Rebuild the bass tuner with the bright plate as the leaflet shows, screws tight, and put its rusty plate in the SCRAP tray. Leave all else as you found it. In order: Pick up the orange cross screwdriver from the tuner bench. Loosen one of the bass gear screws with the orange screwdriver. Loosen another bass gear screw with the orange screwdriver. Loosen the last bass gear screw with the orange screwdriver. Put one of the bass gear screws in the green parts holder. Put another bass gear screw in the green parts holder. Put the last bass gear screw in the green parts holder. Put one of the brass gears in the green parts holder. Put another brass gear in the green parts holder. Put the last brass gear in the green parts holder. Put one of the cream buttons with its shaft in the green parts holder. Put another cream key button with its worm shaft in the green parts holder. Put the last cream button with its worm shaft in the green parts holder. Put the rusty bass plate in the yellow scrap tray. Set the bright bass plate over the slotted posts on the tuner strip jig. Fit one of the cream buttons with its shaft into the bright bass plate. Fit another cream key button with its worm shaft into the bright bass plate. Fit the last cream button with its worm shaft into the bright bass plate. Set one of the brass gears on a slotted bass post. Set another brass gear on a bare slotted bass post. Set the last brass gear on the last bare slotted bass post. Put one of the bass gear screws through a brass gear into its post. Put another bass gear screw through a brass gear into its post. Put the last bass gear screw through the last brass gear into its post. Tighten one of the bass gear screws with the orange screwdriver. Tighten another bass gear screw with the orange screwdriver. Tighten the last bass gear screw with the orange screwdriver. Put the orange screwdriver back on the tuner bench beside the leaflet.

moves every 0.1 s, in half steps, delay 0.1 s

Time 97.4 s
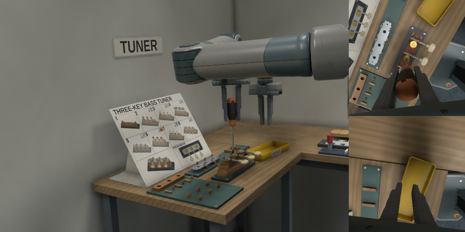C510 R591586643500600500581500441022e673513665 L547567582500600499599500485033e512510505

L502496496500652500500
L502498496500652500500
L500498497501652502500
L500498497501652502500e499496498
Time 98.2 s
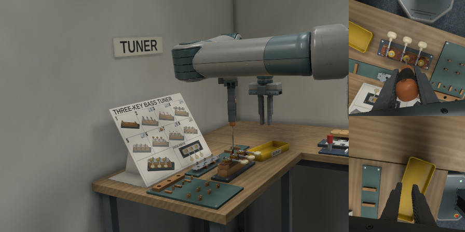C510 R591586643500600500581500441022e673513665 L547567582499600500473500404033e512508505

L500500497502606499500e499496498
L502508496500566500500
L500510497500530500500
L500508497
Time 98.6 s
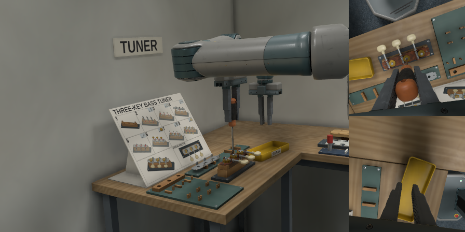C510 R591586643500600500581500441022e673513665 L547568582499600500426500433033e511508505

L500504497
hold
hold
L500502497500454500500
L500500497500408500500
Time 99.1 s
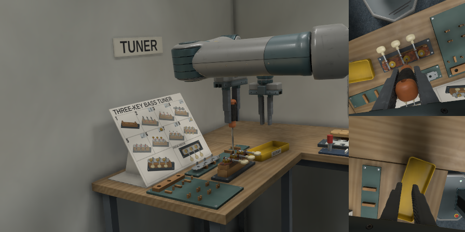C510 R591586643500600500581500441022e673513665 L547568582500600500425500434033e511508505

L500500497500370500500
L502500496501356502500
L502500496501352502500
L502500496501350502500e502506503
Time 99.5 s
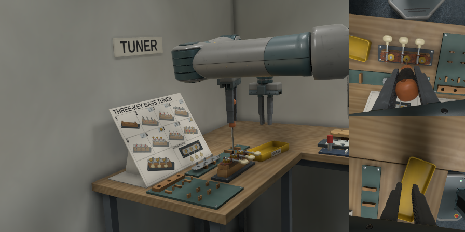C510 R591586643500600500581500441022e673513665 L547568582500600500472500404033e511509505

L500500497500348500500
L500500497500346500500
L500500497500346500500e502506503
L500500497500346500500
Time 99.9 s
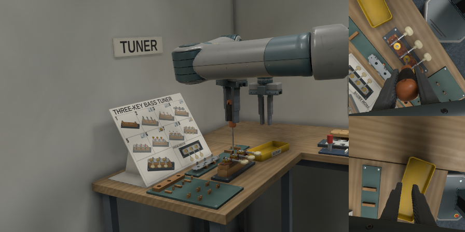C510 R591586643500600500581500441022e673513665 L547568582500600500553500415033e512510505

L500500497500346500500
L500500497500346500500
L502500496500346500500e502508503
L502500496500344500500
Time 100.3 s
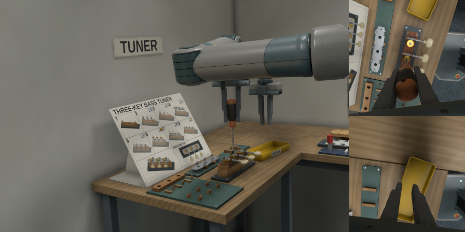C510 R591586643500600500581500441022e673513665 L547568582500600500599500485033e512511505

L502500496500344500500
L500500497500344500500e502508503
L500500497500346500500
L500500497499350498500
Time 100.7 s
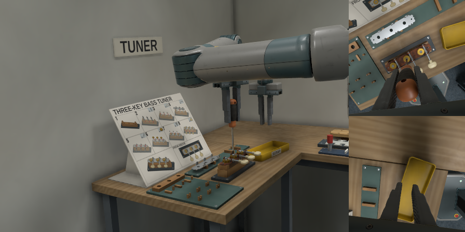C510 R591586643500600500581500441022e673513665 L547568582500600500575500566033e512512505

L500500497500352500500
L500500497500352500500e502506503
L502500496500352500500
L502502496500352500500
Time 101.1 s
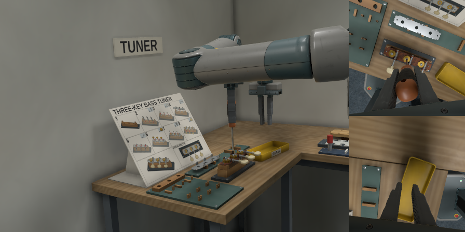C510 R591586643500600500581500441022e673513665 L547568582501600500501500600033e512513505

L500498497500374500500
L500492497500416500500
L502488499500480500500e500474503
L503488498500552500500e496456498
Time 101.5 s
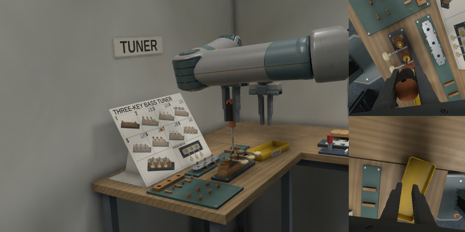C510 R591586643500600500581500441022e673513665 L547568582501600500435500576033e512514505

L502490496500606500500e497458500
L502494496502636499500
L502496496502648499500
L500496497500652500500
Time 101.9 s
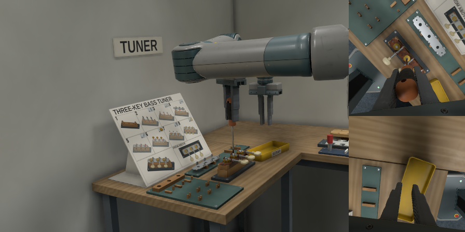C510 R591586643500600500581500441022e673513665 L547567582501600500471500596033e512509505

L502498496500652500500
L502498496500652500500
L502498496500652500500e502496503
Re496500501 L500498497500652500500
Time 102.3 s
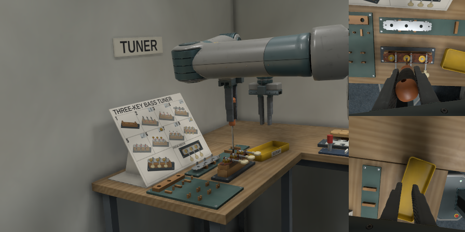C510 R591586643500600500581500441022e673513665 L547567582501600500552500585033e512509505

L500498497501652502500e501492502
Re497510500 L502498496500652500500
L500496497501652502500
L501498494500652500500
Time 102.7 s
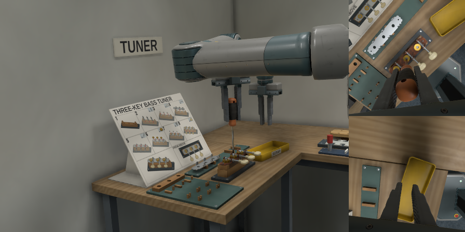C510 R591586643500600500581500441022e673512665 L547567582500600499599500517033e512508505

L500498497500652500500
L499496496500652500500
L500496497500652500500
L500498497501652502500e499494498
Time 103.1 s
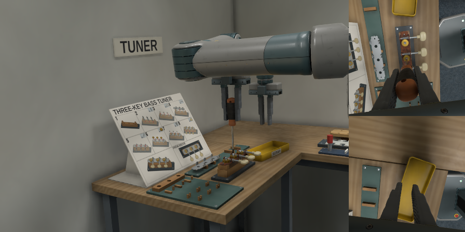C510 R591586643500600500581500441022e673513665 L547567582500600499578500437033e512508505

L500498497500652500500
L500498497500652500500
L500498497500652500500
L500498497502646499500
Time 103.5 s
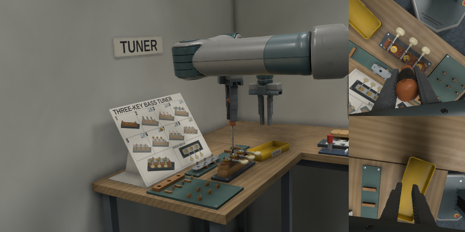C510 R591586643500600500581500441022e673514665 L547567582499600499504499400033e512507505

L500498497502634499500
L500500497502606499500
L500506497500566500500
L500510497
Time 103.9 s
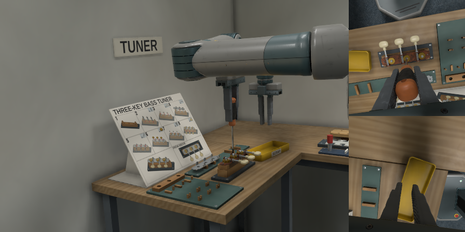C510 R591586643500600500581500441022e673514665 L547567582500600500434500425033e511508505

hold
hold
hold
L500502497501454502500e500496500
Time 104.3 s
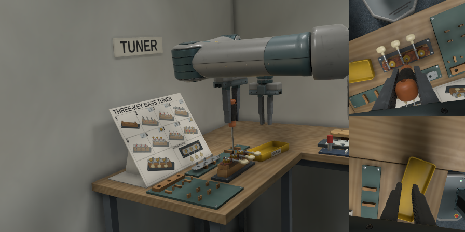C510 R591586643500600500581500441022e673514665 L547568582500600500425500434033e511508505

L500500497501408502500
L502500496500370500500
L500502497500356500500
L500502497500352500500
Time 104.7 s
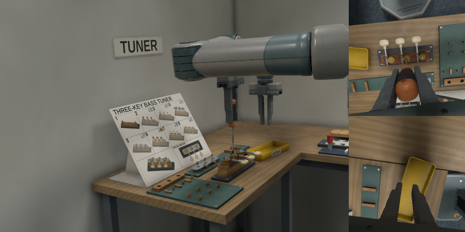C510 R591586643500600500581500441022e673514665 L547568582500600500454500411033e511508505

L502500496501352502500e501502502
L502500496501350502500
L502500496501346502500
L500502497500344500500
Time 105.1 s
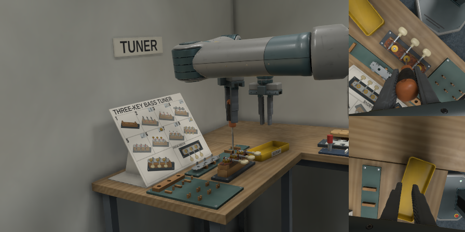C510 R591586643500600500581500441022e673514665 L547568582499600500533500406033e512508505

L500500497500344500500
L500500497500344500500e501502502
L500502497500344500500
L500502497500344500500
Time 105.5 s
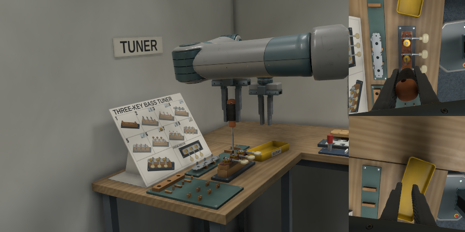C510 R591586643500600500581500441022e673514665 L547568582500600500593500464033e512509505

L500500497500344500500
L500500497500344500500
L500500497500344500500
L500500497500346500500e502508503
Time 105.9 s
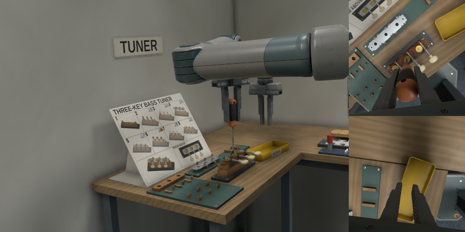C510 R591586643500600500581500441022e673514665 L547568582500600500588500548033e512510505

L502500496500348500500
L502500496500350500500
L502500496500352500500e501506502
L500500497500352500500
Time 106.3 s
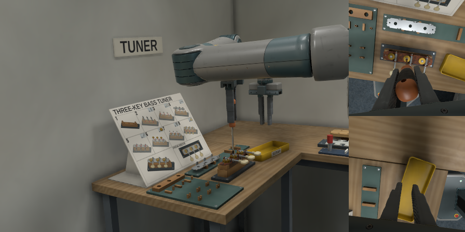C510 R591586643500600500581500441022e673514665 L547568582500600500522500598033e512511505

L500500497500352500500
L500498497500372500500
L500492497500416500500
L500488497500480500500
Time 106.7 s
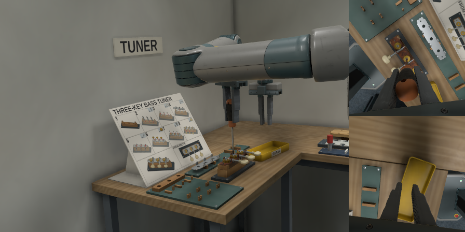C510 R591586643500600500581500441022e673514665 L547568582501600500444500583033e512512505

L502488496502552499500e500490500
L502490496502604499500e500486503
Re496496501 L502494496500636500500
L500498497500646500500
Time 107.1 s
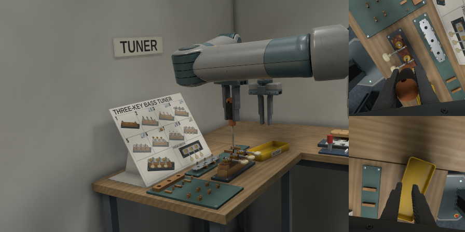C510 R591586643500600500581500441022e673513665 L547567582501600500452500588033e512511505

L500496497500650500500
L502498496500646500500
L502498496500636500500
L502498496500614500500
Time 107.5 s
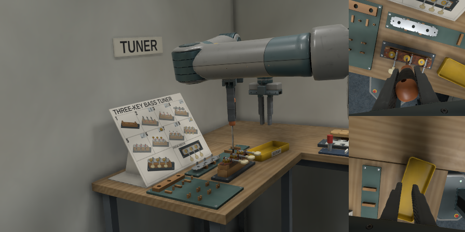C510 R591586643500600500581500441022e673513665 L547567582501600500532500595033e512510505

L500504497500576500500
L500510497500540500500
L500510497
hold
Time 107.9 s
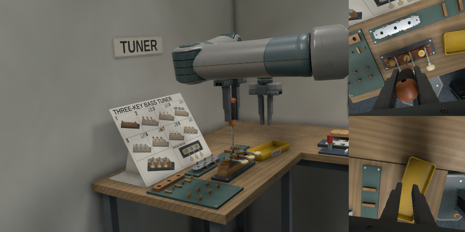C510 R591586643500600500581500441022e673513665 L547567582501600499574500567033e512510505

hold
hold
L502490496500508500500
L502480496500518500500
L504474499500534500500
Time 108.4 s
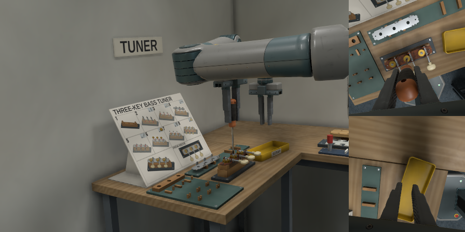C510 R591586643500600500581500441022e673513665 L547568582501600499576500565033e512510505

L505474504500552500500
L507482507500580500500
L508488509500604500500
L508492509500620500500
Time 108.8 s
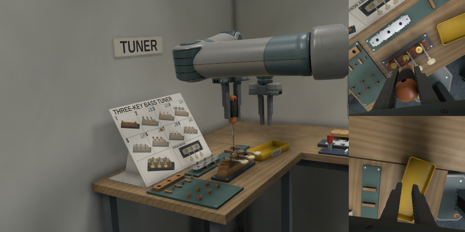C510 R591586643500600500581500441022e673513665 L548564583500600499590500543033e512508507

L508492509503628500500e509488516
L508492509503632500500
L510494510502634499500
L511494509500634500500
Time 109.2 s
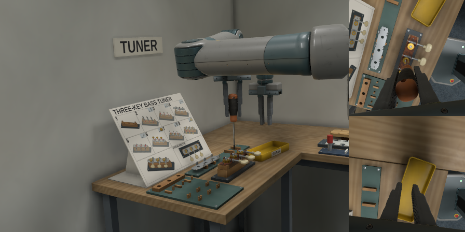C510 R591586643500600500581500441022e673513665 L549563585500600499597500476033e514507508

L510494510500634500500
L510494510500634500500
L510494510500634500500
L510494510500634500500e509492513
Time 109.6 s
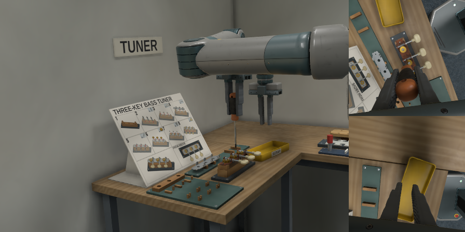C510 R591586643500600500581500441022e673513665 L551563587500600499555500416033e515506511

L511494509503634500500
L511492509503634500500
L511494509502634499500
L510494510500634500500
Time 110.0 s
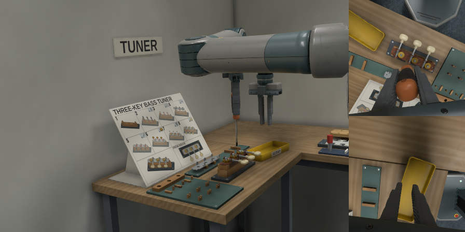C510 R591586643500600500581500441022e673513665 L552562589499600500483500401033e516505512

L510494510500634500500
L510494510500634500500
L510492510500634500500
L511494509500626500500e510494515
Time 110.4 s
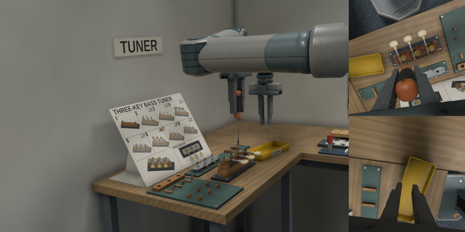C510 R591586643500600500581500441022e673513665 L553562591500600500420500439033e517505514

Re496498501 L510494508502614499500e508492511
L508496504502594499500
L505496504502572499500
L503496500500544500500
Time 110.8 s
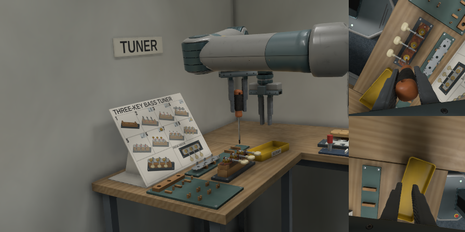C510 R591586643500600500581500441022e673513665 L555561593500600500400500501033e519504516

hold
hold
hold
hold
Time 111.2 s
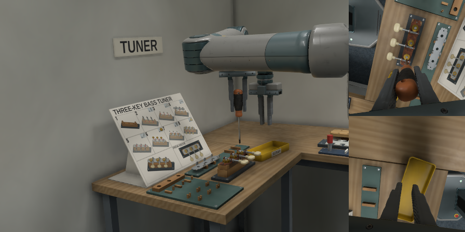C510 R591586643500600500581500441022e673513665 L555561593500600500402500520033e519504517

L502500496500482500500
L502504496500462500500
L502510496500432500500
L500514497501410502500
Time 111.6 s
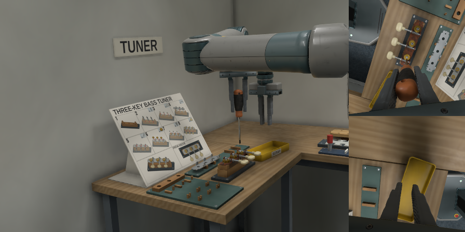C510 R591586643500600500581500441022e673513665 L555562593500600500400500508033e519504517

L499518496501394502500
L499518496501388502500
L501516494500396500500e501512502
L501514494502412499500e499508498
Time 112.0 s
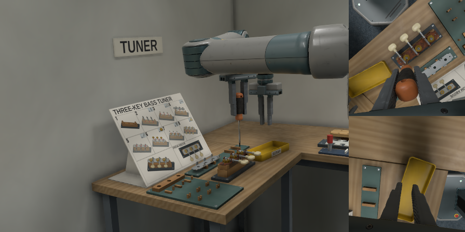C510 R591586643500600500581500441022e673513665 L555565593500600500412500453033e519507516

L502512496500438500500
L502512496500464500500
L502514496500482500500
L500516497500486500500
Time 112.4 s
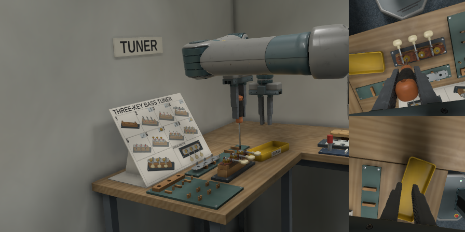C510 R591586643500600500581500441022e673513665 L555567593500600500433500426033e519508516

L500512497500452500500
L500504497500408500500
L502502496500372500500
L502502496500356500500
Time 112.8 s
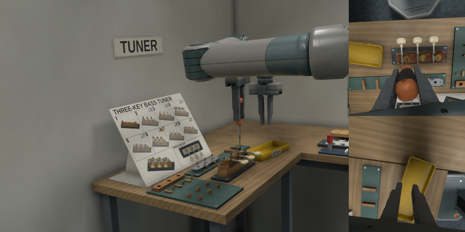C510 R591586643500600500581500441022e673513665 L555569593500600500458500409033e519509516

L502502496500350500500
L502502496500350500500e505504507
L502502496500350500500
L502502496500350500500
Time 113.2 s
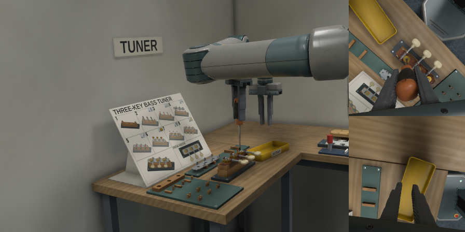C510 R591586643500600500581500441022e673513665 L555569593500600500538500408033e519511516

L502502496500348500500
L500502497500348500500
L500502497500348500500
L500500497499350498500
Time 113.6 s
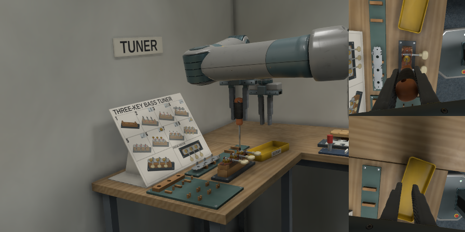C510 R591586643500600500581500441022e673513665 L555569593499600500594501467033e519512517

L500500497499350498500e505514504
Re497506500 L500500497499350498500
L502500496500350500500
L502500496500350500500e503510505
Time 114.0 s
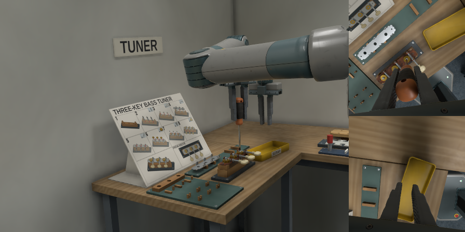C510 R591586643500600500581500441022e673512665 L555569593500600500588500548033e520514517

L502500496500350500500
L500502497499348498500
L500500497499348498500
L500500497500350500500
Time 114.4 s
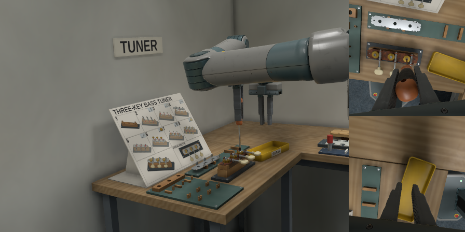C510 R591586643500600500581500441022e673514665 L555569593500600500522500597033e520516517

L502500496500350500500
L502500496500358500500e506514505
L500494497500396500500
L500488497500450500500e497474500
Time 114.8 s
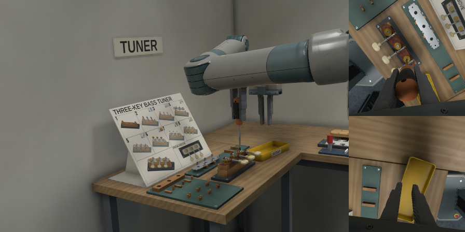C510 R591586643500600500581500441022e673514665 L555569593500600500444500583033e520519517

L502488496500524500500e492434499
L502488496500586500500e492428499
L502494496500628500500e496452498
Re496494501 L502496499500646497500
